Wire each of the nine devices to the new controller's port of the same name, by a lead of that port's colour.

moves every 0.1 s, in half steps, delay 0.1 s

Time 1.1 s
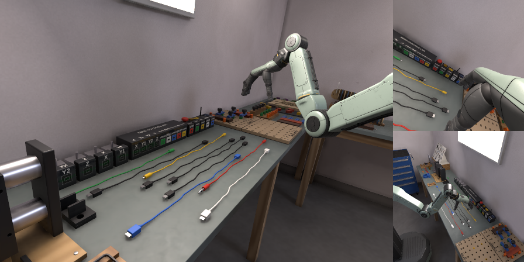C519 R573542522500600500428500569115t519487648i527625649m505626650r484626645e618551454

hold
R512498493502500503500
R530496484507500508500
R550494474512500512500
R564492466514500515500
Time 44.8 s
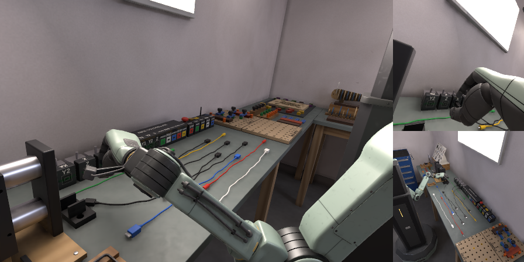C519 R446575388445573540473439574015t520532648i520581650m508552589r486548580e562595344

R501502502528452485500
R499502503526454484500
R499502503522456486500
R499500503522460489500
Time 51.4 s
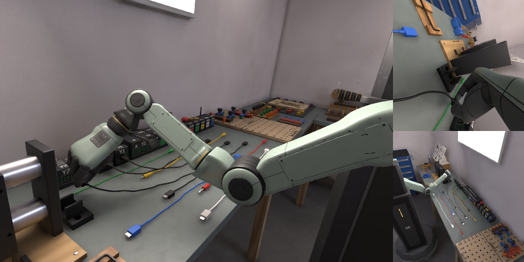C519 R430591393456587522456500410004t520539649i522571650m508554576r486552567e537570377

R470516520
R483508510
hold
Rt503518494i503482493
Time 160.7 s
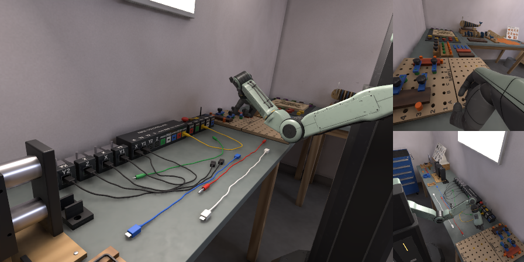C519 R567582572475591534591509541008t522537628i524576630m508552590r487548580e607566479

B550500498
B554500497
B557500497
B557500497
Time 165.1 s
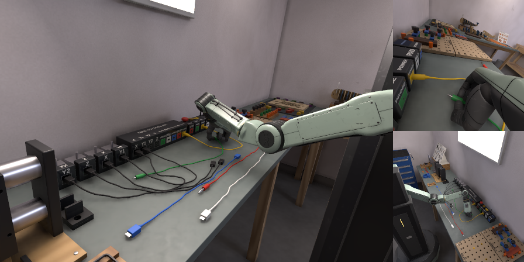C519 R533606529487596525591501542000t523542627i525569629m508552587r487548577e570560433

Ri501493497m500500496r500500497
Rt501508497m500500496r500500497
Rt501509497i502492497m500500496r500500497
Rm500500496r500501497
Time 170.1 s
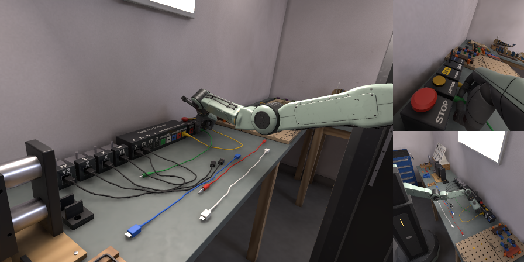C519 R512600543479595525562493578000t518544627i524568630m508554576r487552568e565547439

hold
R491500505499496498500
R497500502499494498500
R502500499499494498500
R505498497498496497500
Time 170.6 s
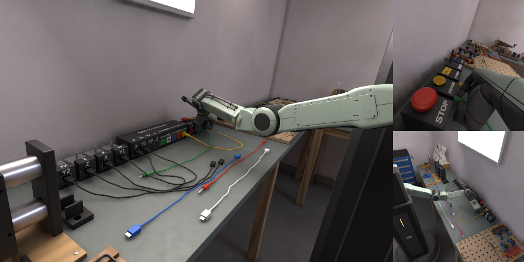C519 R512600543479595524560493579000t519544627i525568630m508554576r487552568e566549438

R505500497
hold
R504500500
hold
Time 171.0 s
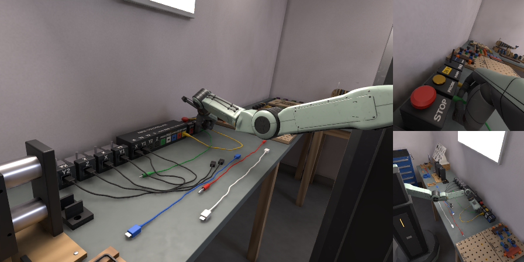C519 R513600543480595523559493581000t521544628i525568630m508554576r487552568e566550438

Rt503518490i503482489
R504498500t501506497i501493497
Rt500499500i499500500
R502498499i499501500
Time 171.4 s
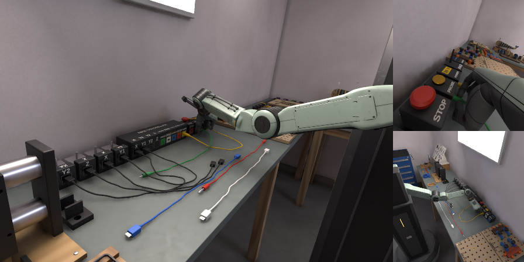C519 R513599543480595523559493581000t521543628i526568631m508554576r487552568e566550438

R503494498
R508474490t500500499i500501499
R512456481500496500500t500498499i500503499
R509466469499486498500t500495500i499506500m500499504r500499503
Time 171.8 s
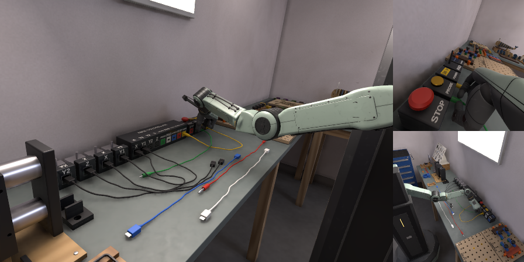C519 R514597542480595523559493581001t521542628i525570630m508554576r487552568e567552437

R507486458500476496500t501496501m500499507r500499506
R504496453499470494500m500500507r500499506
R504496449499468494500t501499501i500501500m500500507r500499506
R502498438500462493500m500500507r500498505
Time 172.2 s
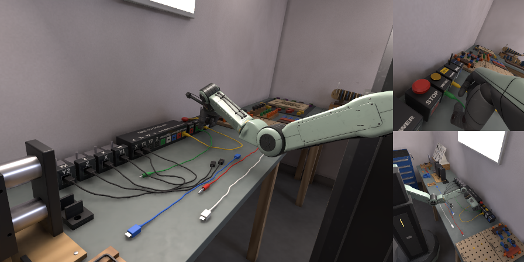C519 R516592534479596519545492589007t521537628i524575631m508553582r487551573e572564431

R500500427499456491500m500499504r500498504
R497500422498450489500m500500502r500499503
R493500415498442489500m500500501
R487502410497436488500
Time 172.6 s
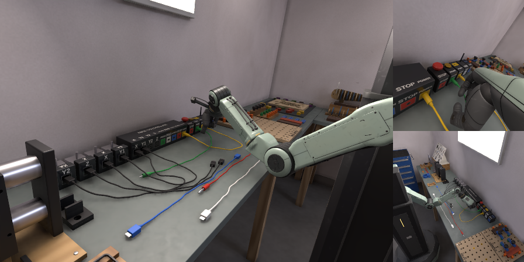C519 R516591518481597513513489599008t522537629i524576631m508552588r487548579e579577422

R481500411497434488500m500500501
R478502410497434488500
R480506409497434488500
R482510408497436488500
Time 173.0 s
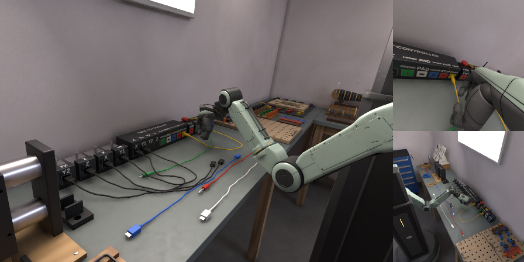C519 R512592497486599504464491593008t522537629i524576631m508552589r487548580e584585415

R483516410495438489500
R488522418495444489500
R491520435497454490500
R494514455497470495500
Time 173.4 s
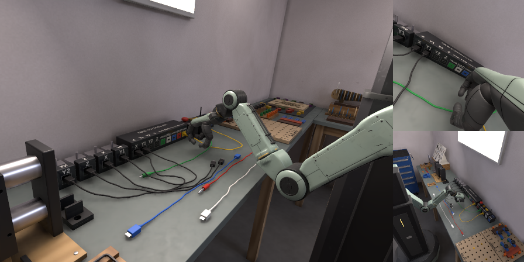C519 R509595478495600499425497566008t522537629i524576631m508552589r487548580e586588411

R497506480497486499500
R500502496497496499500
hold
R498500501
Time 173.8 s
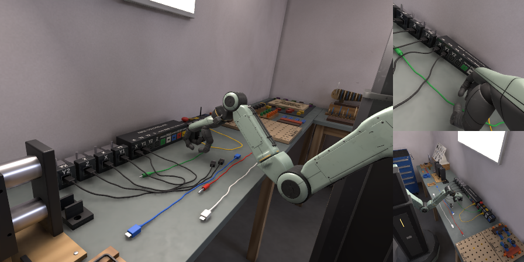C519 R509597472498600498416500555008t522537629i524576631m508552589r487548580e587589410

R498506501t501502500i500498500
R497520502t501504498i501496498m500500499r500500499
R497530502t501500500i500499500m500501500r499500500
R498532501t500501499i500498499r499500500
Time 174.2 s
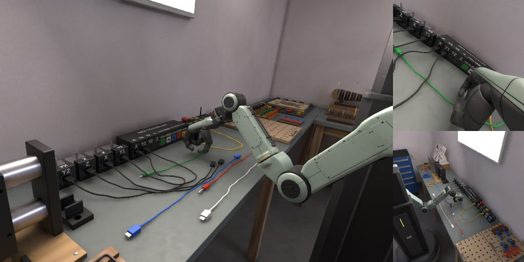C519 R508599472498600497417500555005t522539628i524574630m508552589r487548580e587589410

R500528500t501507497i501493497m500500498r500500498
R500524500t500500501i500500501m500500501r501500500
R500518500
Rt499496502i499504502
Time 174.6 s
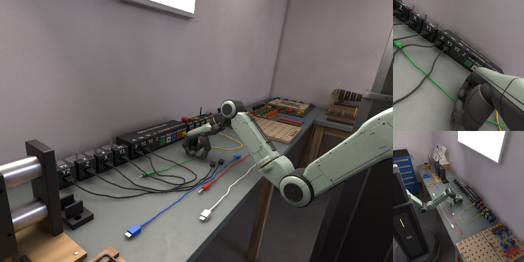C519 R508605472498600497417500555000t523542627i525570628m508553588r486548578e589591408

R500506500i499504502
hold
Rt499497501i499504502
Rt500502501i500499501
Rt500504501i500497501
hold
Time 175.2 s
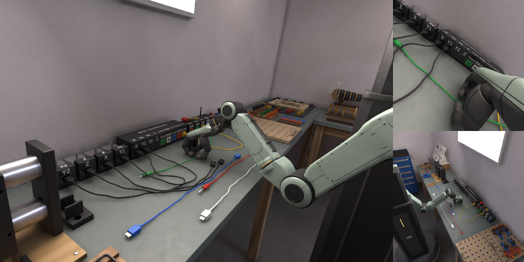C519 R508606472497600497417499555002t522541628i524572630m508553590r487548579e589591407

Rt500504501i500496501
Ri501496501
Rt500503500i501496501
Rt500503500i501496501
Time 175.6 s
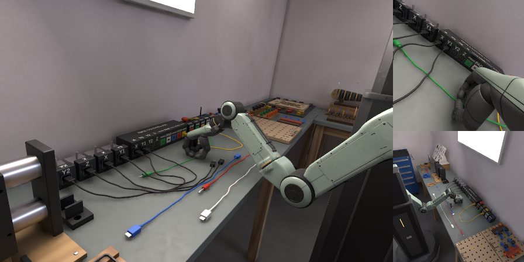C519 R507606472497600497417499555000t522545629i525567630m508553590r487548579e589591408

Rt500503500i500496500
Rt500504500i500496500
Ri500496500
Rt500502499i500497499m500500499
Rt501506497i501494497m500499496r500500497
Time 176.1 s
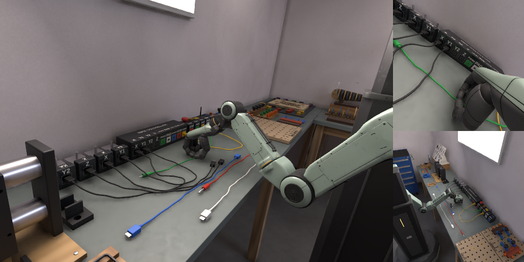C519 R507605472497600497417499555000t522547629i525564631m508553590r487548579e589591408

Rt502509495i502491495r500500496
Rm500500496
Rt501509495m500500496r500500497
Rm500500496r500500497
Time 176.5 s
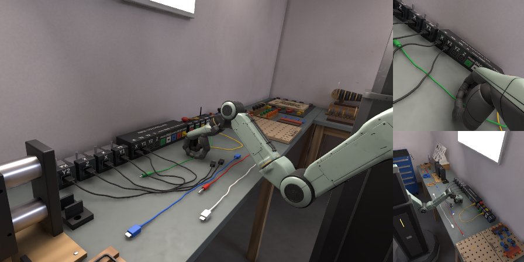C519 R507606472497600497417499555000t523547629i526564630m508552585r487548575e589591408

Rm500500496r500500497
Rm500500496r500501497
Rm500500496r500501497
R502502499m500500497r500501497
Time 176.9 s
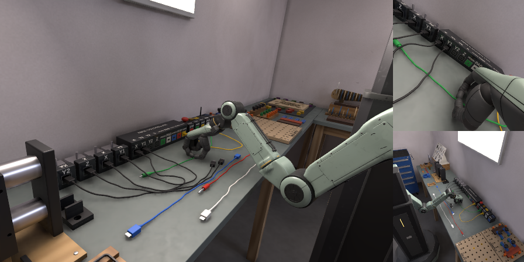C519 R508606472497600497417499555000t523547629i526564630m508552580r487549571e589591408

R504492502m500501497r499501497
R509484506500502500500
R516482514500508500500m500501499r500502499
R522488517500512500500
